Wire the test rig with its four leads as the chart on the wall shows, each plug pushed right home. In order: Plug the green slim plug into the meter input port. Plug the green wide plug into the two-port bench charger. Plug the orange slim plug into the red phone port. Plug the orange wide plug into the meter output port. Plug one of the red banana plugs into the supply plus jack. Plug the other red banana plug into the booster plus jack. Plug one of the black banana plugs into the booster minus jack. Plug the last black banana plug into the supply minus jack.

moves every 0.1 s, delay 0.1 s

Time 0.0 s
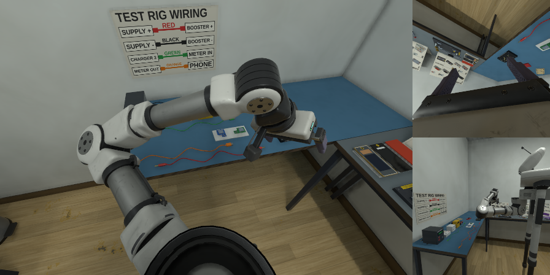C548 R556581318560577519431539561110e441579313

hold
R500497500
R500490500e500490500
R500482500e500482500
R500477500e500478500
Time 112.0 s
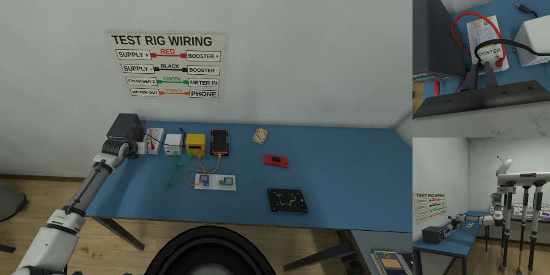C548 R428656378504574567600499495016e417611247

hold
R500500500500500500484
hold
hold
hold
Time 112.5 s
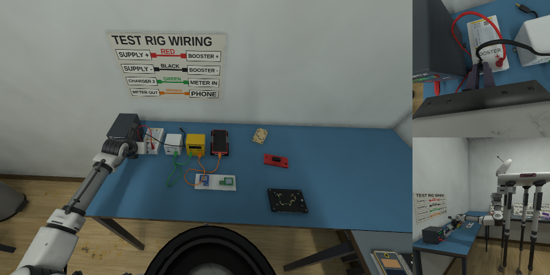C548 R428656378504574567600499495010e417611247

hold
hold
R500501500
R500502500
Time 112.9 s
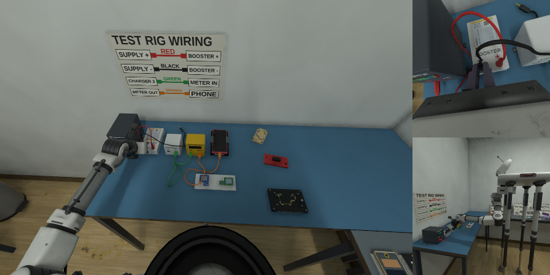C548 R428656378504574567600500495010e417611247

R500504500
R500506500
R500508500
R500510500
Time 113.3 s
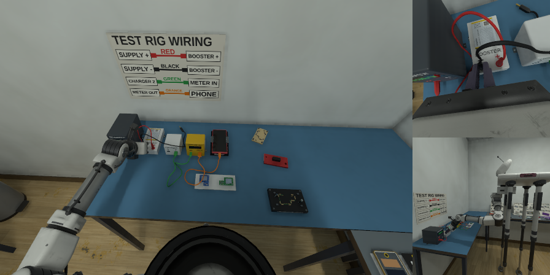C548 R428656378504573568600500495010e417611247

R501511500
hold
hold
R501507500
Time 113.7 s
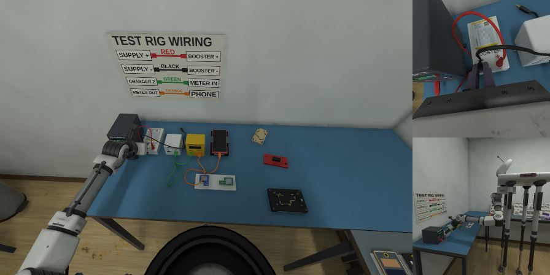C548 R428656378503572569600500495010e417612247

R501502500497500500514
R501501500498500500511
hold
R501501500499500499500
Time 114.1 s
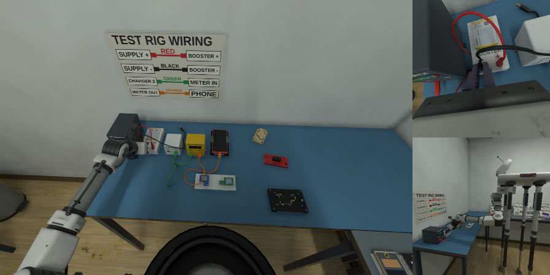C548 R428656378503573568600500495010e417612247

hold
hold
R499499499
R499490493
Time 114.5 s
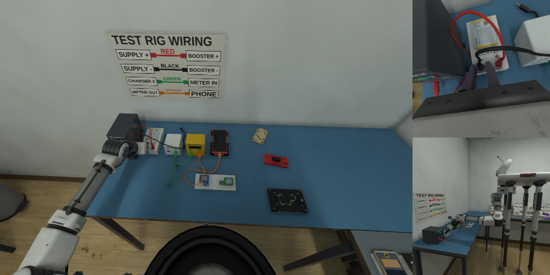C548 R428656378504574567600499495021e417611247

R499479486500499500500
R499464485499494501500
R499453489499488501500e493478496
R500448496499484500500e492473507
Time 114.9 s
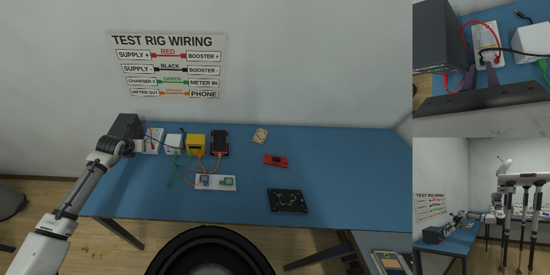C548 R428644373499574567600500501021e416608243

R503448504499483500511e492472518
R512455516499483501500
R521465526499483501500
R529480534498483500500
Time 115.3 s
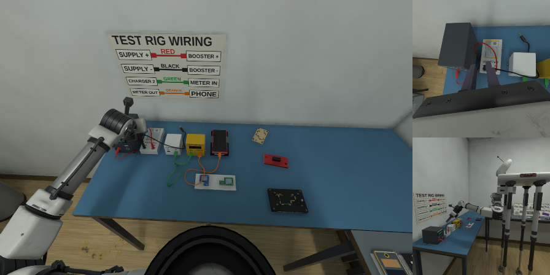C548 R433622378480575563596500529022e413595257

R533493538498483500500e512486566
R535499540499483501500e519489568
R535500539499483501500e525491566
R535500539499483500500e531492564
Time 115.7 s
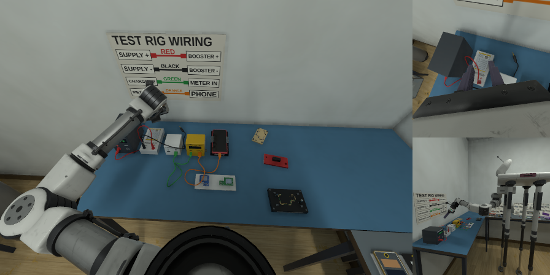C548 R445621392467576555587502549032e418591278

R535500539500483500500e538492563
R535504538500483500500e543494559
R534511535499483500500e546499552
R526526528499483500500e544507542
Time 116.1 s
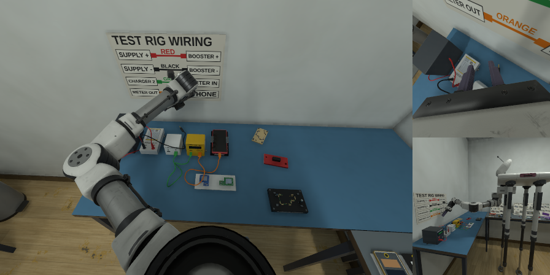C548 R462623410453578542569502572032e439588310

R518541519499483500500e538516529
R509552509499483500500e531522519
R504554503499484500500e526524512
R501551500500487500500e521523508
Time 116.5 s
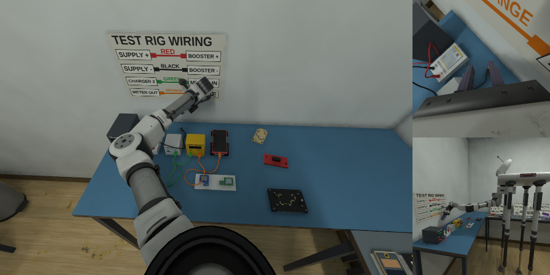C548 R468642415444578528549504587032e453596321

R501543500500490499500e518520506
R500531500500494499500e512514503
R500519500
R500511500
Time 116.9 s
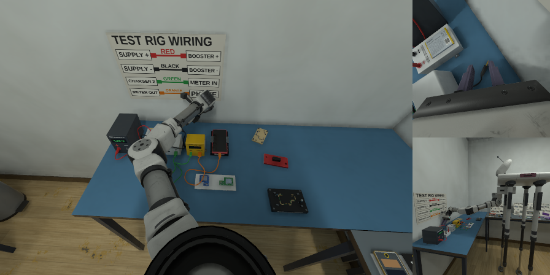C548 R468657415442579522540503592032e459602322

R500507500
hold
hold
hold
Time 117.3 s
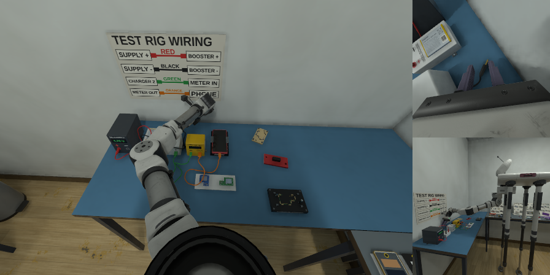C548 R468658415443579522540503592032e459603322

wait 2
R500506499
R501512498
R501515498
R501512499
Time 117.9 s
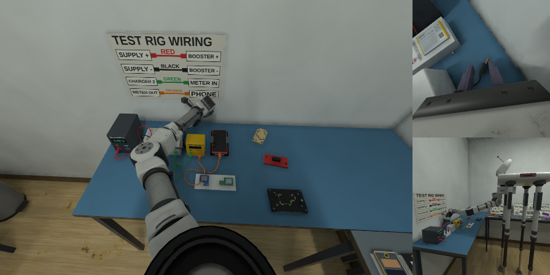C548 R468662415443579522540503592032e460605321

R501509500
R500506500
R500503500
hold
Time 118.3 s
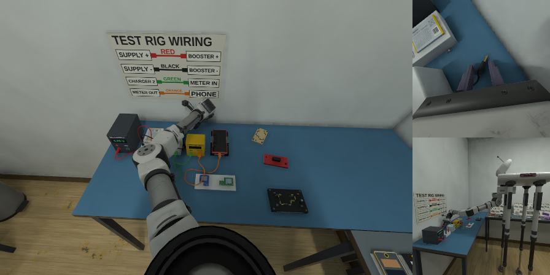C548 R468665415443579522540503592032e460607321

R500500500500500500468
hold
hold
hold
hold
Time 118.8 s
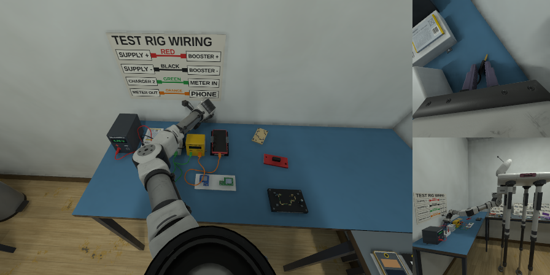C548 R468665415443579522540503592009e460607322

hold
hold
hold
R499489500
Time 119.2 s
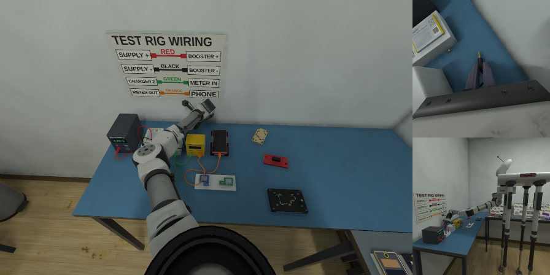C548 R469665415443579522540503592009e460607321

R498476499e493487501
R497461496e488480501
R495453493e485480498
R493449490e483479496
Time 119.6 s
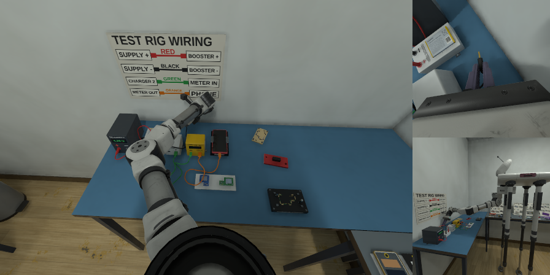C548 R467650413443579523540503591009e456600321

R491450487e481478493
R488454480499503500500e474481486
R485461472499506500500e467485478
R482471463500511500500e459493466
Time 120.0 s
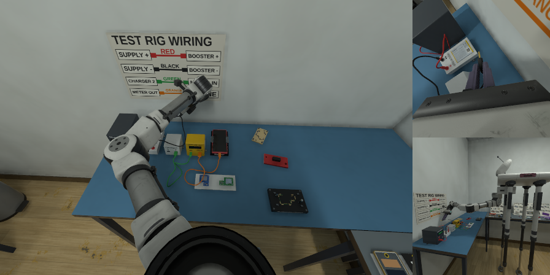C548 R463632407444579524543503590009e448593317

R482479458500515500500e455497456
R481485455500518500500e456500449
R481486455500518500500e459499444
R480489455500518499500e465500442
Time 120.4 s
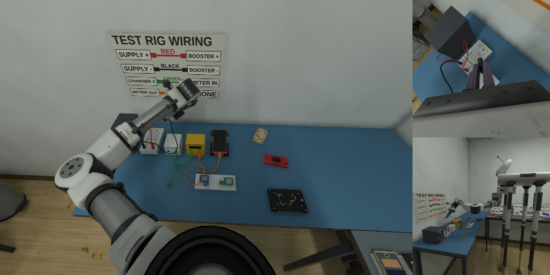C548 R454622386451578539565502576009e426591294

R478492456499518499500e468502436
R472500459499519499500e474507431
R468508464500519499500e480513426
R465515469500518499500e488515429
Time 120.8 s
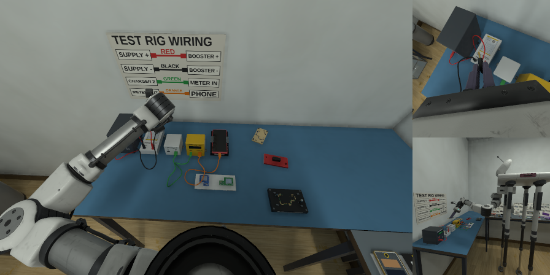C548 R444621371463579549581502558009e416592273

R463519472500518499500e495515431
R462523474500518499500e501515435
R462524477500518499500e505514442
R464528487500519499500e507513460
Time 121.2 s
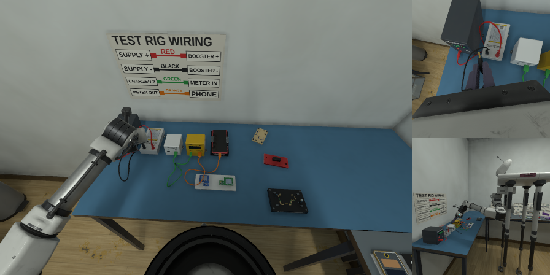C548 R426631358480579558595501531009e414600238

R466533498500519499500e506511476
R467536508500518500500e504511493
R469536513501517500500e502509506
R477536512501514500500
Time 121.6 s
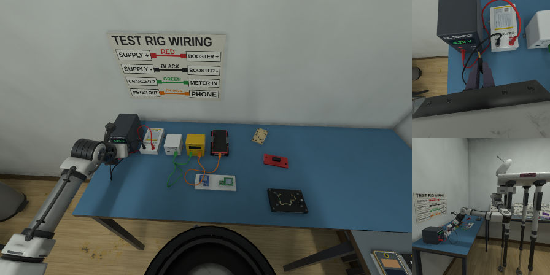C548 R412646360497579562600500505009e416605233

R485534508500510500500
R493526505
R496517503
R498510501
